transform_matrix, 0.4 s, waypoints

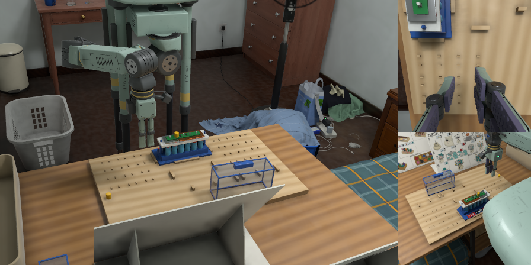R 658 -179 159, 0 1 -100, 100 5 0, 26. Base. Camera 1686 -408 833, -79 31 -53, 34 94 4
matrix: -0.049 0.999 -0.004 0.658 0.999 0.050 0.013 -0.179 0.013 -0.004 -1.000 0.159; gripper: 0.026
base: 0.000 0.000 0.000

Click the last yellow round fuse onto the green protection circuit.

matrix: -0.049 0.999 0.002 0.730 0.999 0.049 0.003 -0.305 0.003 0.002 -1.000 0.079
